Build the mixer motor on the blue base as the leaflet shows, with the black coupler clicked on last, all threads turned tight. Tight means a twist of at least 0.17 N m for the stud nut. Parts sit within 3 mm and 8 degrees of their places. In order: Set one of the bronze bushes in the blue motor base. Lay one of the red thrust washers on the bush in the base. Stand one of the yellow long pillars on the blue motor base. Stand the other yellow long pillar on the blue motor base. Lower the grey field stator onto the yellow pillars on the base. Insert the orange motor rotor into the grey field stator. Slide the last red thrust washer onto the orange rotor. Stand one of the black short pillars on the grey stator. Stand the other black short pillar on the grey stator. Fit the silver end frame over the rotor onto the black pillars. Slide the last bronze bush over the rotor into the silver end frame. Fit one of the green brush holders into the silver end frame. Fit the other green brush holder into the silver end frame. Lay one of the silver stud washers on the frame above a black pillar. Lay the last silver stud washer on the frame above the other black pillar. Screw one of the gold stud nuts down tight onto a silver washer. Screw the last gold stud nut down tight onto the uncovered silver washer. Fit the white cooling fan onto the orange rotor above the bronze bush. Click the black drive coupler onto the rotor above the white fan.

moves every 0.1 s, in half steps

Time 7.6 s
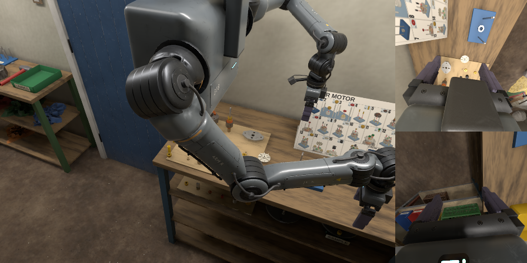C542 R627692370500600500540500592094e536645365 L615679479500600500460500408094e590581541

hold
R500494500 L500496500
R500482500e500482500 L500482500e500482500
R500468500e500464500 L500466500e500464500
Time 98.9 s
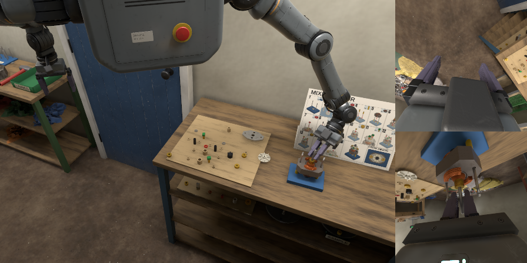C542 R622716451445571456563500422017e602603475 L365657489500600500597500522094e330559432

R500464500
R504432502
R499412502
R488418508501500498500
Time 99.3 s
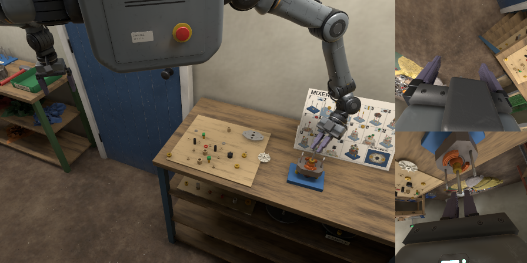C542 R622702451445571456563500422017e612584478 L365657489500600500597500522094e330559432

R469440511502502494516
R441480523504504491500
R416516537508504486500
R394536547511504483500
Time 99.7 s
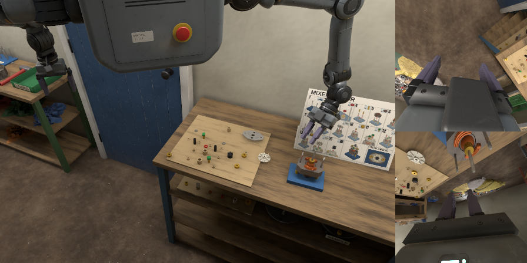C542 R609697456450577460561498421033e616568477 L365657489500600500597500522094e330559432

R387542549512506481500
R384544552513506479500
R383542554513506479500
R386542553513506479500
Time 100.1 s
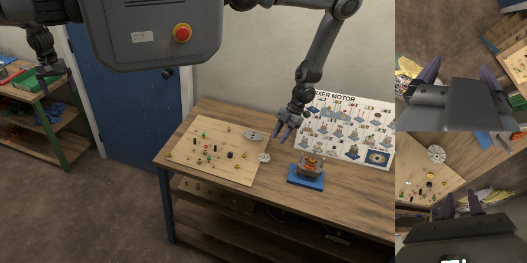C542 R584706468462587469557497418033e615570479 L365657489500600500597500522094e330559432

R386542551513506479500
R384542552512506481500
R386542553513506479500
R386542553513506479500
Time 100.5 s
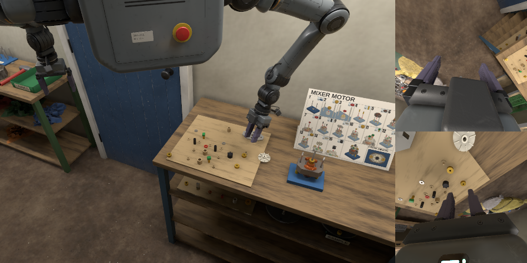C542 R558716480475595479553496415033e610584483 L365657489500600500597500522094e330559432

R386542553515506480500e443584533
R386542553515506480500
R386540553515506480500
R386540551515506480500
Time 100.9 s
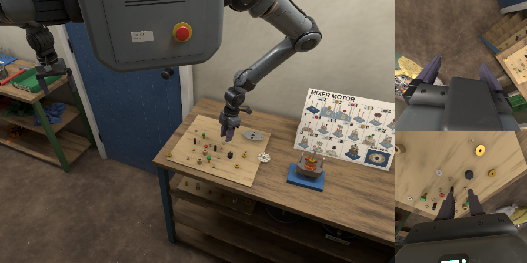C542 R532725492489599491548497412033e595603490 L365657489500600500597500522094e330559432

R393542549514506482500
R415552539512506487500
R444560527508504490500
R474554511
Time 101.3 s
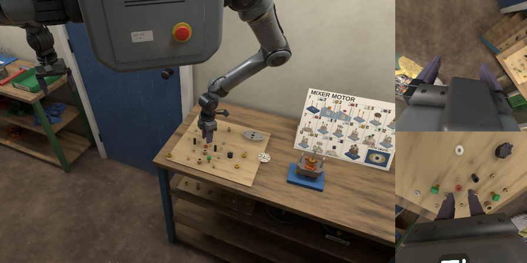C542 R513737501499600499544500410033e574619494 L365657489500600500597500522094e330559432

R492540503
R504520500
hold
R500500500
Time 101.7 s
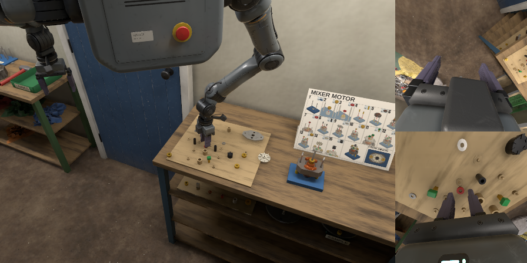C542 R512742501500600500544500410033e570621493 L365657489500600500597500522094e330559432

hold
hold
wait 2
R499512502
R499526502
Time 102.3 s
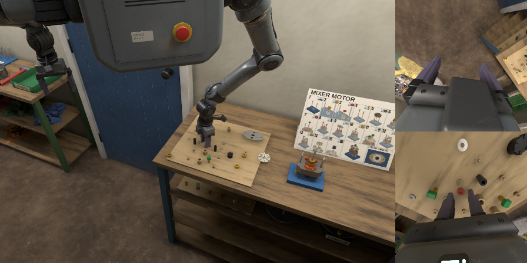C542 R512744501500600500544500410033e570621493 L365657489500600500597500522094e330559432

R500528500501502498500
R500522500501504498480
R500512500500500500500
hold
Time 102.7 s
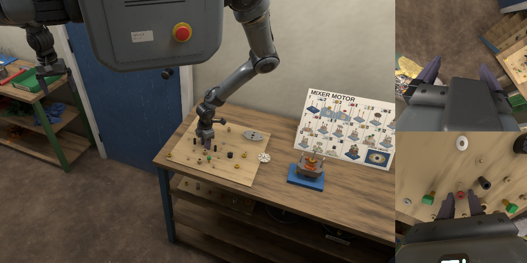C542 R512748501500600500544500410033e566623492 L365657489500600500597500522094e330559432

R500500500500498500500
R500500500500498500500
hold
hold
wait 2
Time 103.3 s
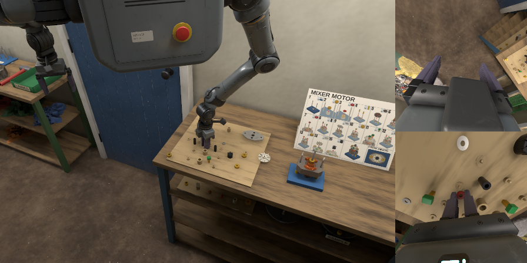C542 R512748501500600500544500410018e566623492 L365657489500600500597500522094e330559432

R500486500
R500466500
R515438495e549470512
R534416486e572456510
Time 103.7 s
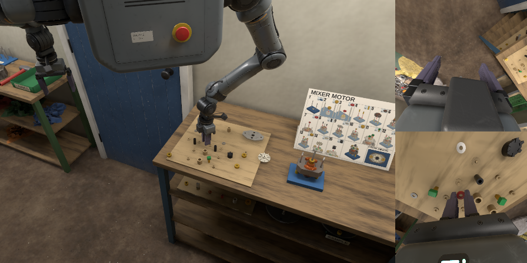C542 R514738501500600500544500410018e572620494 L365657489500600500597500522094e330559432

R561408473
R581410462500498500500
R593414458
R595416457
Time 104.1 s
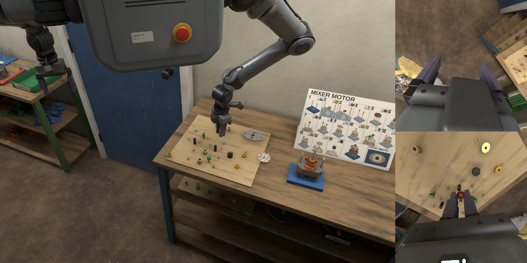C542 R532718493500600501545501411018e593605491 L365657489500600500597500522094e330559432

R598420456
R602428451498498499500
R607436449
R612444449
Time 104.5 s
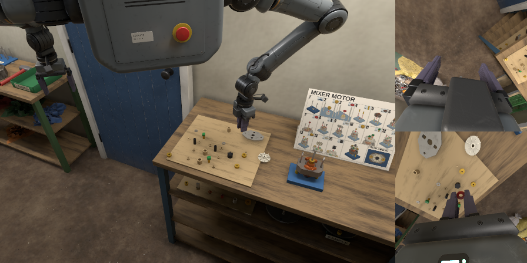C542 R555702482500600500546500411018e611582483 L365657489500600500597500522094e330559432

R614456447500498500500
R616466448
R619474447
R622484446500498500500
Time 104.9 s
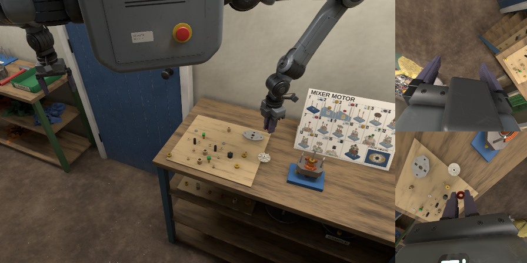C542 R581695470501600500547500412018e618559476 L365657489500600500597500522094e330559432

R620492445
R620498445
R622500446500498500500
R616502448
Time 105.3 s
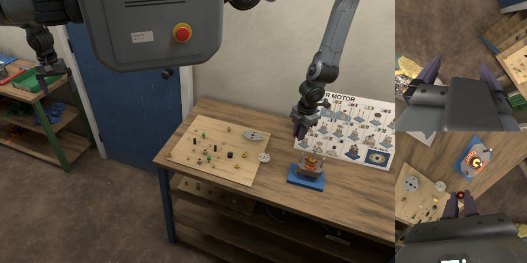C542 R608694457500600500548500412018e618551475 L365657489500600500597500522094e330559432

R597512458
R571526469
R538534481
R516532492
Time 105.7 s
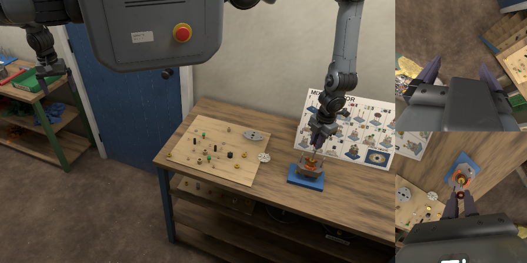C542 R621700451500600500548500412018e618557474 L365657489500600500597500522094e330559432

R503520499
R500506500
hold
R500500500
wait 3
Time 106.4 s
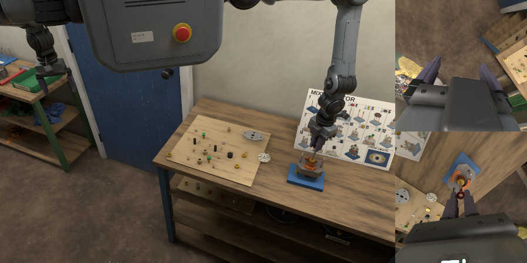C542 R621702451500600500548500412018e618560474 L365657489500600500597500522094e330559432

R504510502
R506520502
R504522502
R502520501
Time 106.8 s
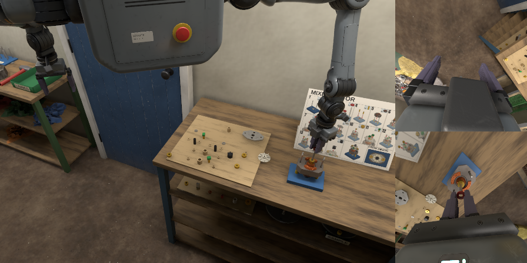C542 R622705452500600500548500412018e618563474 L365657489500600500597500522094e330559432

R500522500
R500528500
R500544500
R500556500
